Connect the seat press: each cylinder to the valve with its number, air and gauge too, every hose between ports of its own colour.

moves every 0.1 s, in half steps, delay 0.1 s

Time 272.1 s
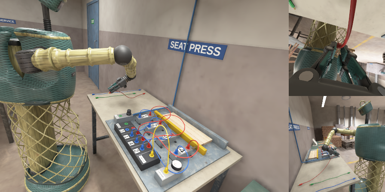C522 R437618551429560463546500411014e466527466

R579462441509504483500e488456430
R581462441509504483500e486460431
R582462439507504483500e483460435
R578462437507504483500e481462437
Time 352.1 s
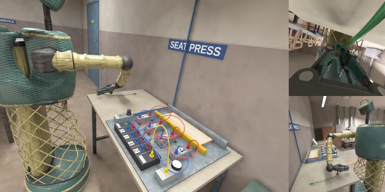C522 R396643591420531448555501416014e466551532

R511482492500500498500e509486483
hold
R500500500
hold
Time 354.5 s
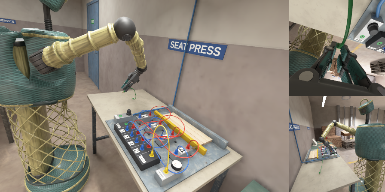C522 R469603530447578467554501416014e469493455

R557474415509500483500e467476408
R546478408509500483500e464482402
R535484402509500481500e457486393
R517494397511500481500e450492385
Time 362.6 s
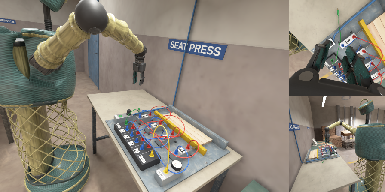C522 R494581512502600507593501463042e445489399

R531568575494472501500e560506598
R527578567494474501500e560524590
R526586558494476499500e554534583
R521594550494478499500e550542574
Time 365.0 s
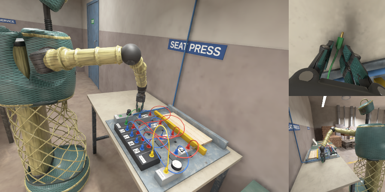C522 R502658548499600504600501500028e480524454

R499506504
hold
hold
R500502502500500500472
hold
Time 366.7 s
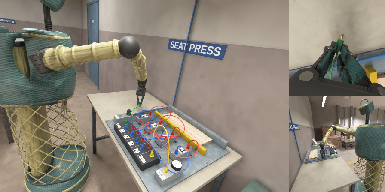C522 R501641547499600503600501501014e477515450

R500496500e500500500
hold
hold
R497472495490502499500
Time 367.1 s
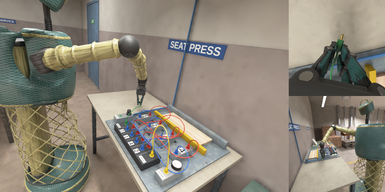C522 R501640547499600503600501501014e477514449

R492444487480502499500
R483422479470500500500e481438530
R476412470464500501500e478432537
R473410462459500502500e473426545
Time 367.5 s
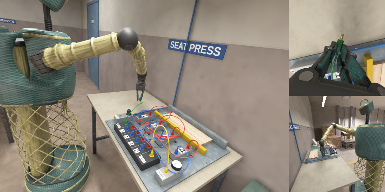C522 R499627543500599487600500500014e474505453

R470416459455498501500e471428548
R466426457455498501500e472438550
R464430454456500500500e471442548
R463436450458500500500
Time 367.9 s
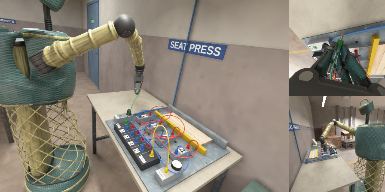C522 R493610534500590457600500501014e468490462

R462440446455500501500
R460442444455500501500
R456446445455500501500e474462541
R454452441456500500500e476468537
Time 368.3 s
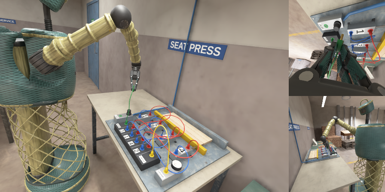C522 R484597522501572431600500501014e461479471

R453462434458500500500e473468545
R449478432458498500500e461460573
R447498434456498500500e454464606
R454524443460500500500e468494621
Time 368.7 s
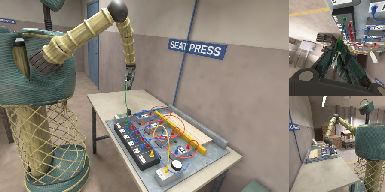C522 R474590507502547412600500503014e454470481

R465550452464500501500
R475574462472500500500
R484592473480500499500e539584562
R488596486490500501500e544590547
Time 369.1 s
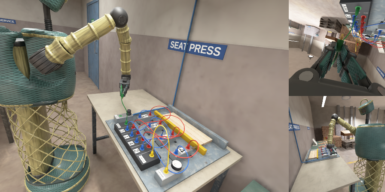C522 R467603497502524403600500503014e453476504

R493596495496500499500e539586536
R496582499e531572525
R498564498e522554515
R498536498
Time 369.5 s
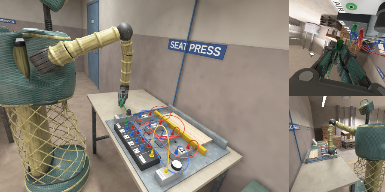C522 R466622496502520402600500502014e461495513

R498512500
R500500502
hold
hold
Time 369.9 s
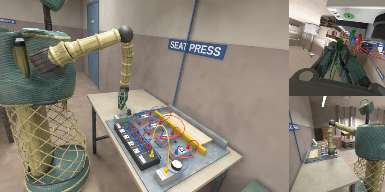C522 R465625496502521402600500503014e463499514

R510500499
R523500497
R529502496500498502500
R529502496
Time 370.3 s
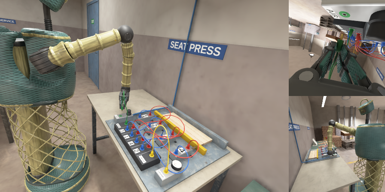C522 R469626495502521402600500503014e463499513

R521500497
hold
hold
hold
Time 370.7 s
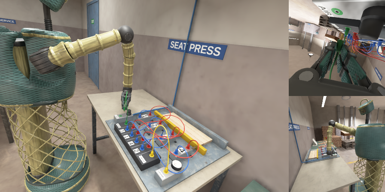C522 R472626495503521402600501503014e463499513

hold
hold
hold
R490510501e504508499
R480520501e508518501
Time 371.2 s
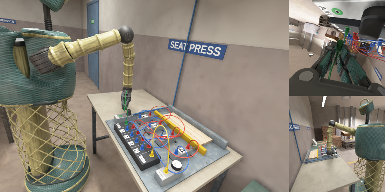C522 R472626495503521402600501503014e463499513

R472528498
R472532498500502500500
R480532501
R490528501
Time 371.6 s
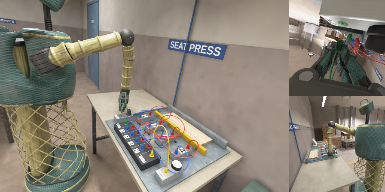C522 R467632494503521402600501503014e465504515

R496522499
R498518500
R500512502e504510499
R498510500e505510497
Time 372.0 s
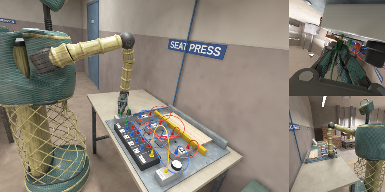C522 R466637495503521402600500503014e466509517

Re505506493
R498504500
hold
hold
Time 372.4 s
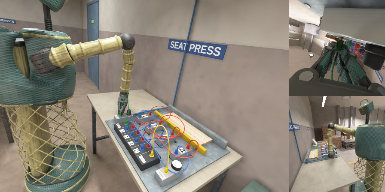C522 R466638495503521402600500503014e466510516

R498510500
R498516500
R498518498
R498520498
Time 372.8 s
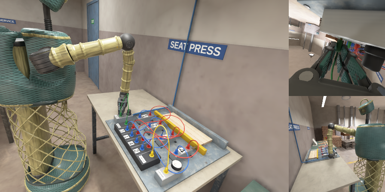C522 R466639495503520402600500503014e467511517

R497520495
R497520495
hold
hold
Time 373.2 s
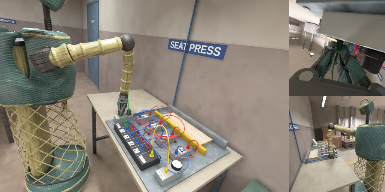C522 R466639495503519402600500503013e467513518

R499514496
R499508496
R498502498
R498496498
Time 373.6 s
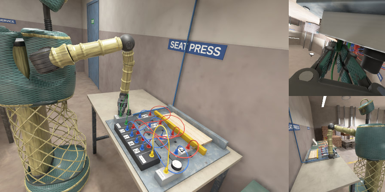C522 R466639495503519402600500503014e466513518

R498496500504500501500
R498496500
hold
hold
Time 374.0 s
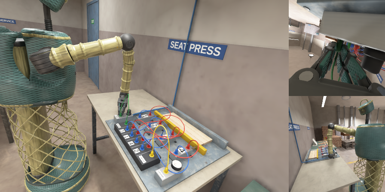C522 R466639495503521402600501503014e466511517

R498498500
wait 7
R500500500500500500510
hold
hold
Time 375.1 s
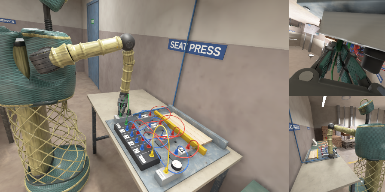C522 R466639495503521402600501503018e466511517

hold
R499496506
R498484526
R497472546
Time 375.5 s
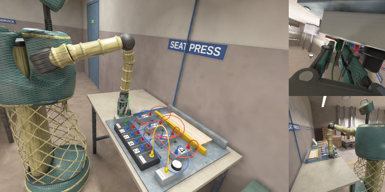C522 R466639496503521402600501503024e466511517

R497462562e483476518
R497454572504500501518e480470515
R497448572506500501500e476458513
R498442570510500499500e475450504
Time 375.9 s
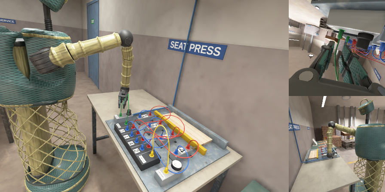C522 R465630510503523403600501503027e462505521

R498438566514502500500e477442493
R499434561518502501500e476438482
R500432555520500501500e478436472
R499432550520500501500e479438467
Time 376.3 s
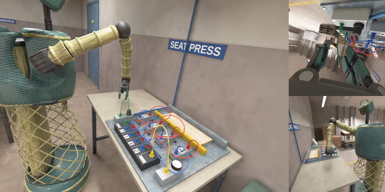C522 R465616525502535406600501503042e457493520

R498442540516500500500e482450471
R498460526512500500500
R500480512
hold
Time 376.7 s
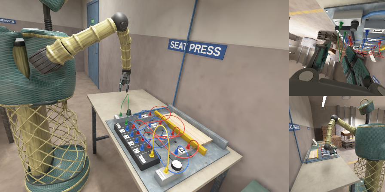C522 R465605532503546411600500503042e453482514

hold
hold
hold
hold
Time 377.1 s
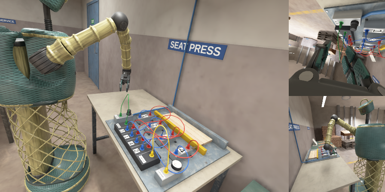C522 R465605532502545411600501503042e452481513

hold
hold
hold
hold
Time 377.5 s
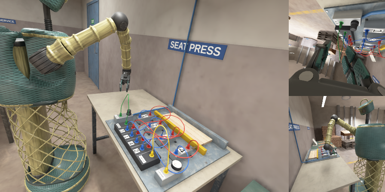C522 R465605532502545411600501503042e452481513

hold
hold
hold
hold
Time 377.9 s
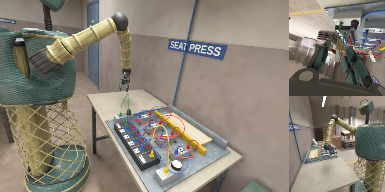C522 R465605532502545411600501503042e452481513

done
